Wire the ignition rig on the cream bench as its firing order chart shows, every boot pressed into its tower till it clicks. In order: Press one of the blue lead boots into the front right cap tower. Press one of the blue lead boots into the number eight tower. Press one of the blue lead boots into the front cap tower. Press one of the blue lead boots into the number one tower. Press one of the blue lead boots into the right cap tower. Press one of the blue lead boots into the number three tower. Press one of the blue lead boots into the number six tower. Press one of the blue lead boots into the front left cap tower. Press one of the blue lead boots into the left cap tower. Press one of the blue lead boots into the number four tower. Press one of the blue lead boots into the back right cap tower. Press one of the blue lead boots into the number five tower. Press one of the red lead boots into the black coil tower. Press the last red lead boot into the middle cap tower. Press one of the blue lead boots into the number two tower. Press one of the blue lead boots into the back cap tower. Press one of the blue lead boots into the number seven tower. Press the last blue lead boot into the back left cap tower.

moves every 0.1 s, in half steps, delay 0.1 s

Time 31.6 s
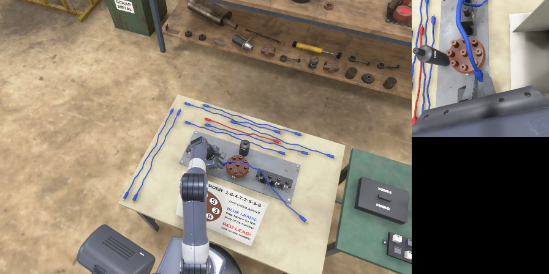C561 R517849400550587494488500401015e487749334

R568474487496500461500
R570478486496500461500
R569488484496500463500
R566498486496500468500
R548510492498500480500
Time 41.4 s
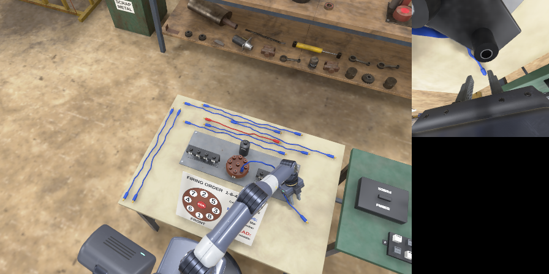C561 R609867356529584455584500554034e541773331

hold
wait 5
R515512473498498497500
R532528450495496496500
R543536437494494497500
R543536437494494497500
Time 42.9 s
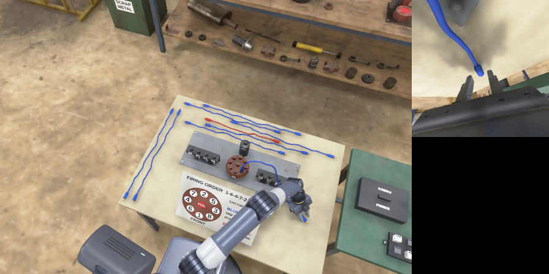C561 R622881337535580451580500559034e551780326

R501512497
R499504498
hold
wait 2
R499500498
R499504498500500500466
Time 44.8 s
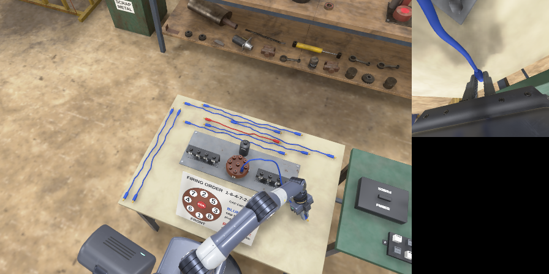C561 R621876339531585457581500558015e550776324

R483472532531506522500
R483476532531506522500
R481476531532506521500
R481474531532506521500
R481470531532506521500
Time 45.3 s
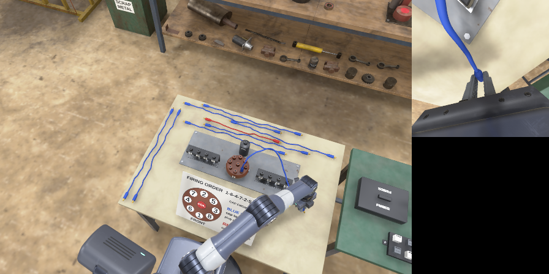C561 R617869348511598483584500554015e549770318

R480470534532506521500
R479470532534506520500
R480470534534506520500
R479470532534506520500
R481472531531506519500
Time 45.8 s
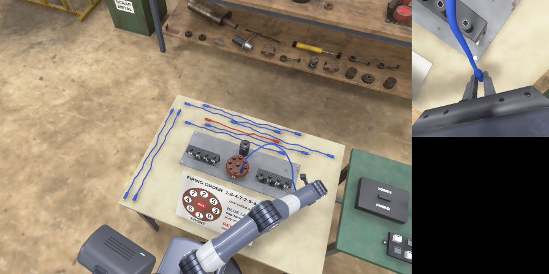C561 R612861357492599514587500549015e550766312

R482470533533506518500
R482470533533506518500
R480468534533504518500
R482468533535504517500
R483468530535506517500
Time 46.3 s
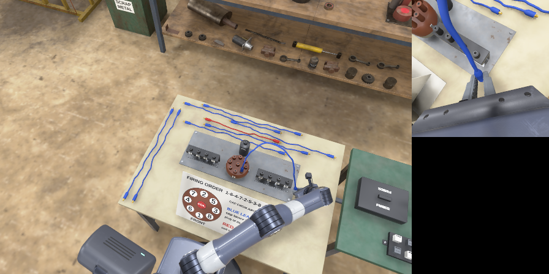C561 R607853367478587543589500545015e552765308

R482468529535506517500
R482468529534506516500
R481472531534506516500
R479482532531506515500
R483500528522504511500
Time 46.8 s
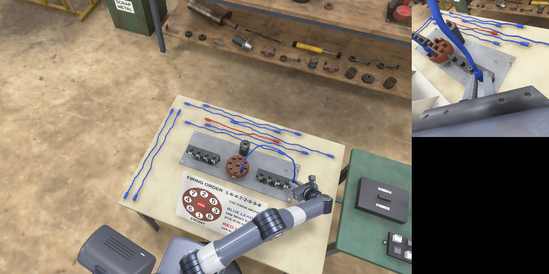C561 R602846376470565569591500540015e553765305

R488514520510502506500
R494512510
R497504502
hold
hold
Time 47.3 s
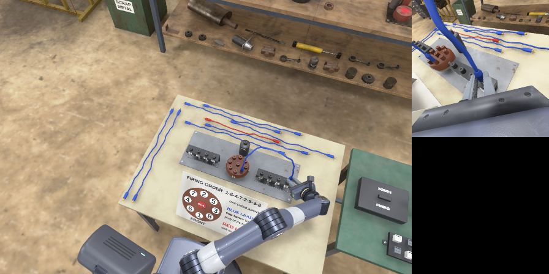C561 R601848379468559574592500539015e555768306

hold
R497506504
R497514506
R497516504
R497514499
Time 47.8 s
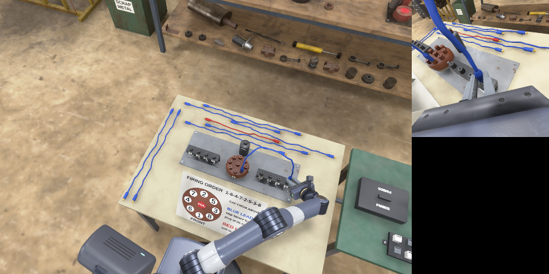C561 R600850380468559574592500539015e555768307

R499512498
R499510498
R499510498
hold
hold
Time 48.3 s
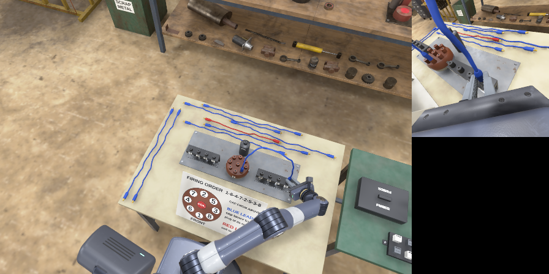C561 R600851380468558575592500539015e556770307

hold
R497500499
R497490499
R498488497499500498500
R500492496
R500502496
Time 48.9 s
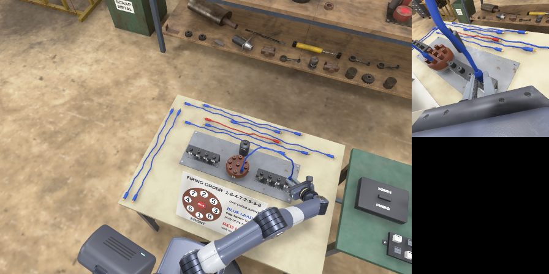C561 R600850380469559574592500539015e555769307

R499508498
R499510498
R499508498
R499504498
hold
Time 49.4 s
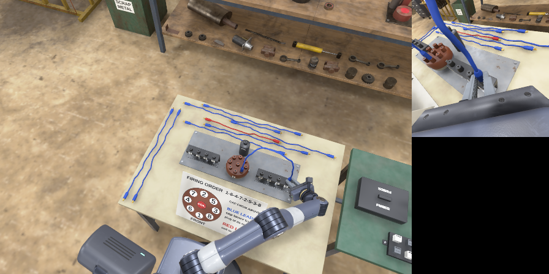C561 R601852380469559575592500539015e556770307

hold
R497512499
R497522499
R497526499
R497528499
R497526499
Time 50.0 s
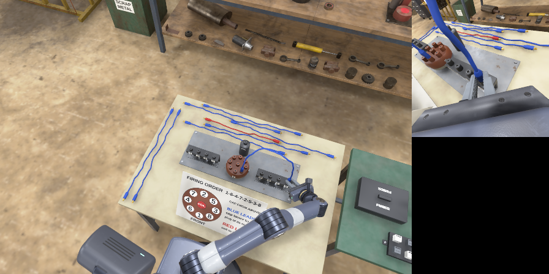C561 R601854380469558575592499539015e557771307

hold
R497512499
R497502499
R497498499
R497494499
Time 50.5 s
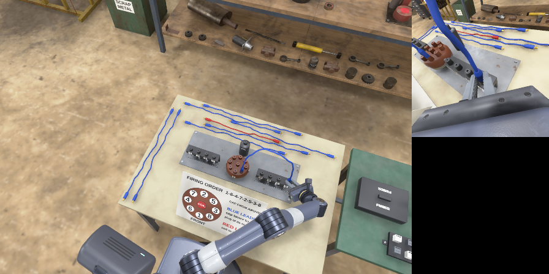C561 R601855380469558575592500539015e557771307

hold
hold
R499494498
hold
R499494498500500500512
R499496498
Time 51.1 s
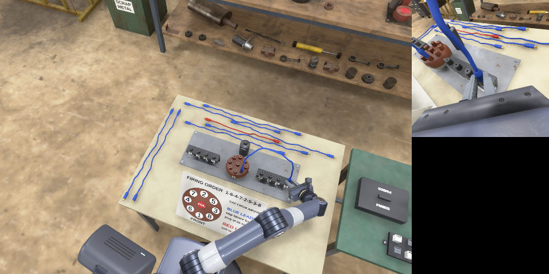C561 R601855380469559574592500539015e556771307

R501496493
R505488484
R510472472
R514458463
R508444457499502498507
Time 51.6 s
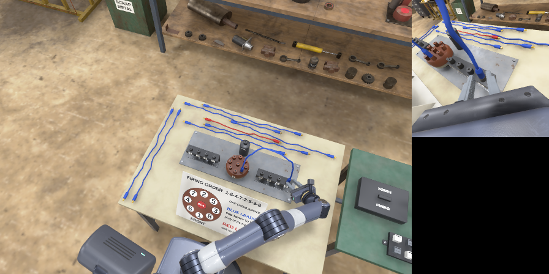C561 R602850376469559574592500539027e556769305

R492430456494504497500
R462434469486506496500
R429448487478510494500
R410464502475512491500
R401468507471512489500
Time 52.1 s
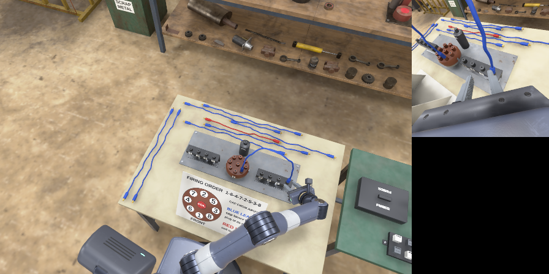C561 R593835369476569568595500533034e544753299

R402472509472512490500
R400474510472510490500
R401482511471510493500
R401486516469510494500
R402492518469508494500
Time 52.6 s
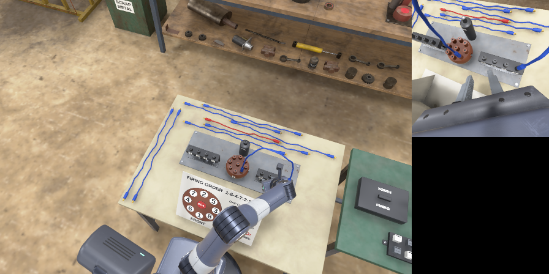C561 R566829372489586549598500522034e518736298

R401496519469506494500
R402500520469506494500
R400502521469506494500
R399506524469506494500
R402508525470504496500
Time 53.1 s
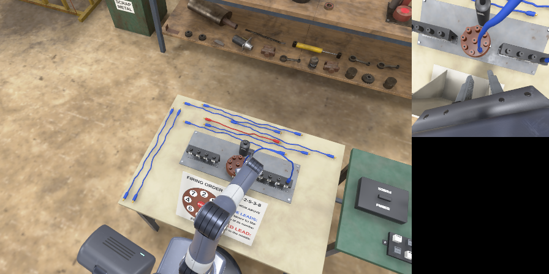C561 R539829378497597523599499516034e503732301

R403512527469504497500
R404514526469504497500
R403516527471504498500
R401516523471504498500
R401516519471504498500
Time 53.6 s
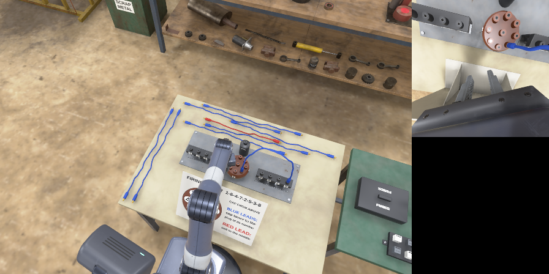C561 R513833386501600495599500512034e496736314

R400516517473506497500
R400518514474506498500
R398520511475506500500
R397520504477508499500
R397520500479508500500
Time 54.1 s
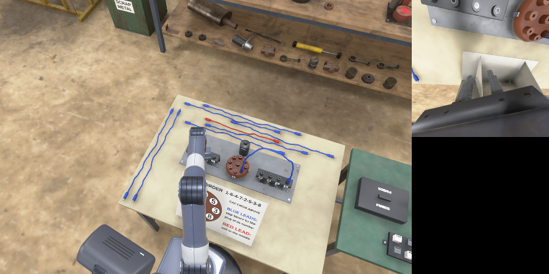C561 R485838391502595470600500506034e486746330

R399520495482508501500
R398522490482510501500
R400522485484510500500
R400524480485512502500
R401522477488512502500
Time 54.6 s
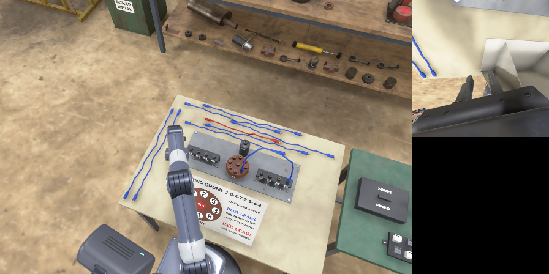C561 R457844389500589454600499498034e473756340

R399524478488512502500
R401524477485514502500
R398526477483516503500
R401526477483516503500
R401528477481518504500
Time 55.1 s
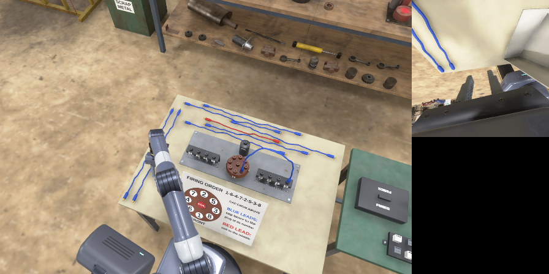C561 R429851384492581442599499485034e461766345

R399530478479520507500
R399534478477522508500
R412542482479522507500
R430556486482518505500
R456562490487512505500
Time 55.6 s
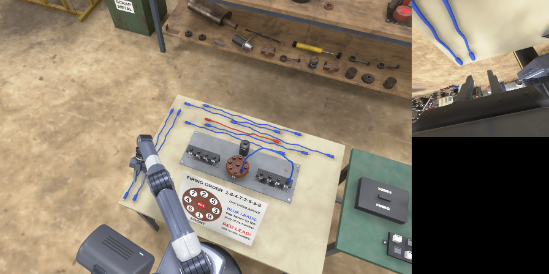C561 R403861380477568430595499468034e450783351

R481554495
R495538496499504503500
R499516498
hold
R502498499
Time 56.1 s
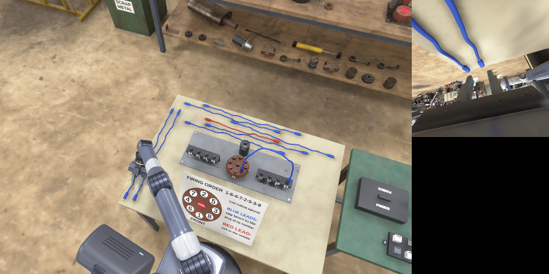C561 R398872379472564429593500464034e447794354

hold
R499506482
R493522454
R487532439
R487538443
R492536461
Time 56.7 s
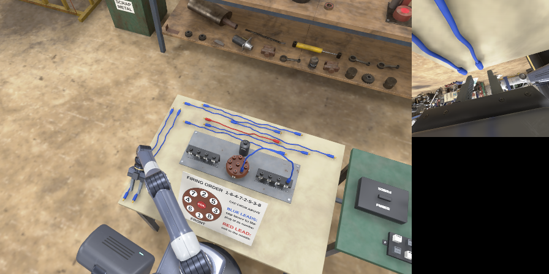C561 R396876371472564429593500464034e445790351

R496532477
R499522489
R500514496
R501506497
hold
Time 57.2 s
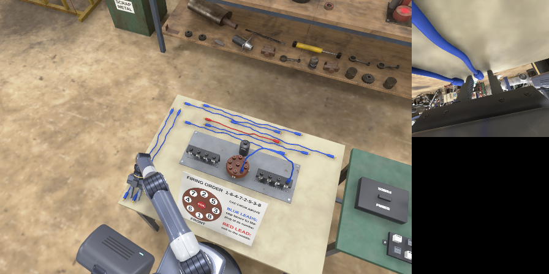C561 R395884366472564429593500464034e443792351

R502500499500500500466
hold
hold
hold
hold
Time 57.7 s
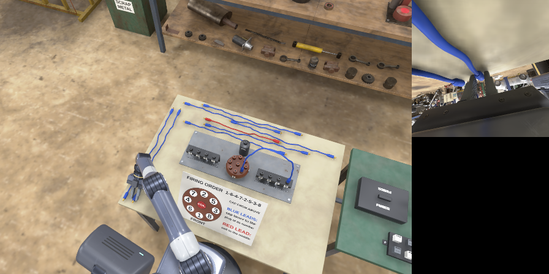C561 R395884366472564429593500464016e443792351

R503500496
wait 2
R504478495
R507456496502502499500
R518430499506510499500
R532416496510516497500
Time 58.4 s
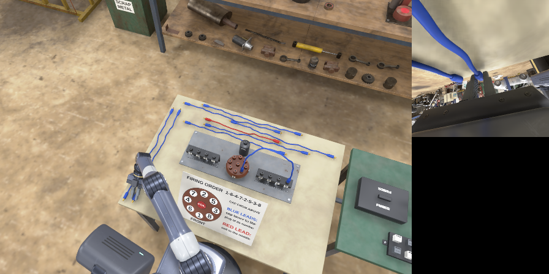C561 R395880365472565429593500463015e444788350

R544408496514522492500
R552412494516526491500
R555410497516530491500
R557412496515530490500
R559414499516528487500
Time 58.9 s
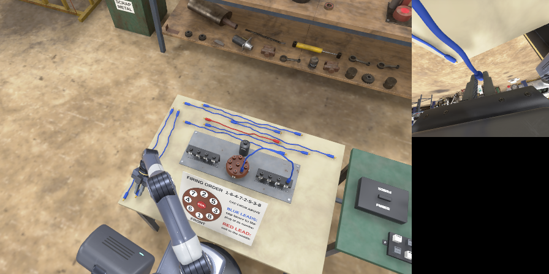C561 R407856365462574445582500443015e457759338

R564414503516526487500
R567416509516522484500
R572418515517520481500
R577424519518518479500
R580430524518516479500
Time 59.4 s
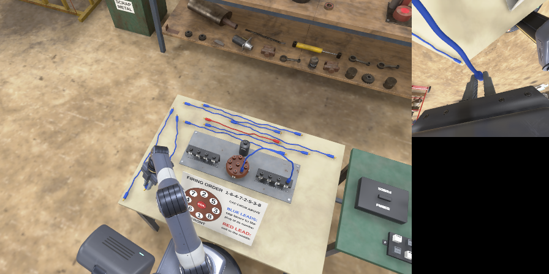C561 R424834366462586467567500426015e470739318

R584432531519512476500
R587436537518508474500
R590442539519508473500
R594448542521506472500
R597456542520506470500
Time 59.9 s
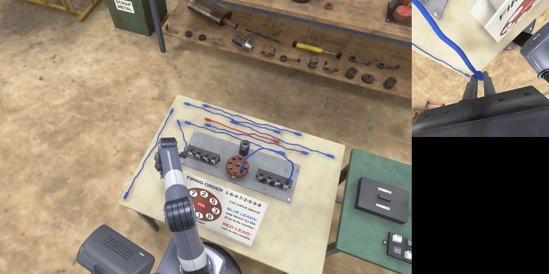C561 R447816375480597486557500418015e478732305

R601466547520510470500
R605480545517514470500
R603498541516516471500
R603522537514522472500
R597542531513524474500
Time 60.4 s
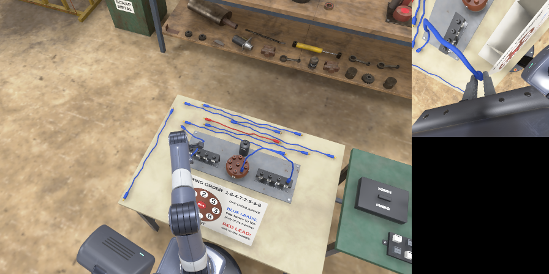C561 R474809386505600503548500412015e482731303

R592556526511526475500
R591566523510526476500
R588566518508524477500
R588566515509520475500
R587562513507516471500
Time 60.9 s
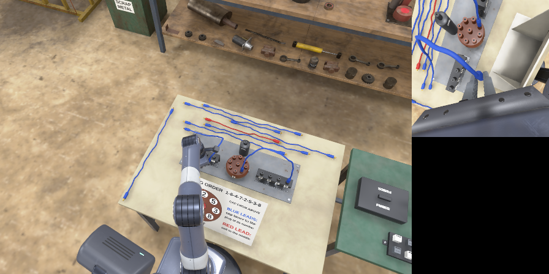C561 R499824392528596507526500403015e485734310

R586560511506512469500
R587556509508508468500
R586554507508506468500
R579552506505504472500
R565552505502502478500
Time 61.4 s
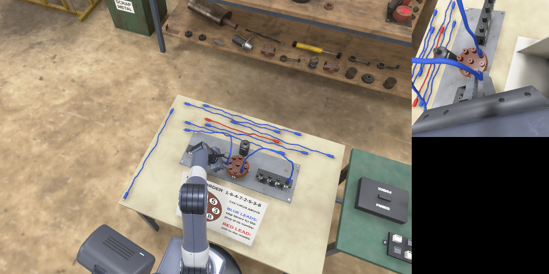C561 R523839395554584508515501401015e488740322

R545544503502500487500
R526532502
R512516500501500497500
hold
R499500498
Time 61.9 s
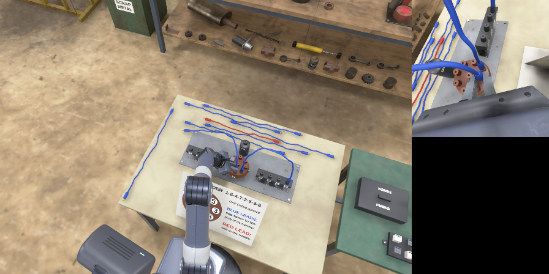C561 R534849396563577509513500401015e491746330

hold
hold
hold
hold
hold
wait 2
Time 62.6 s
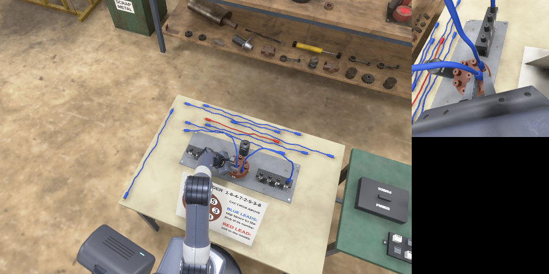C561 R534849396563577509513500401015e491746330

hold
hold
hold
R500508496
R500516496
R499516498
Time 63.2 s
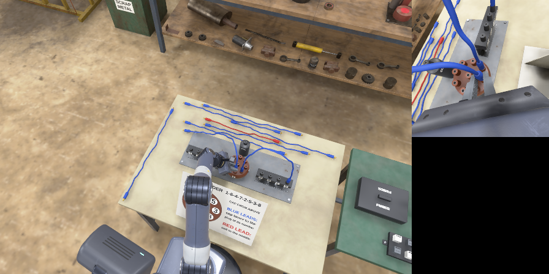C561 R534850396563577509513500401015e491746330

R499512498
R501512497
R501512497
hold
hold
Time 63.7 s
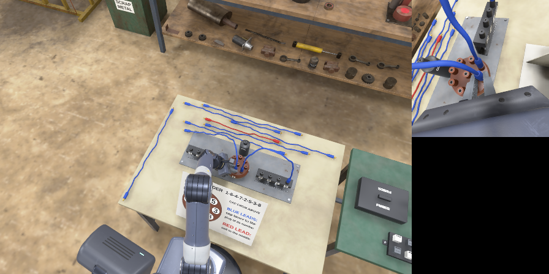C561 R533854396564577509513500401015e491748333

hold
hold
hold
R499512498
R499522498
R499526498
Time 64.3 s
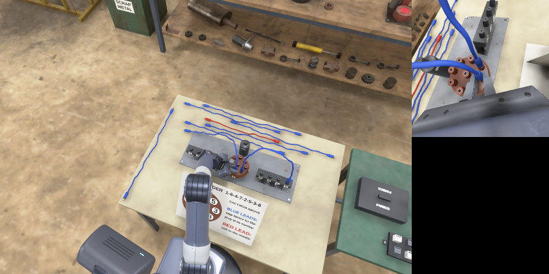C561 R533855396564576509513500401015e491748333

R499528498
R499524498
hold
R499512498
R499504498
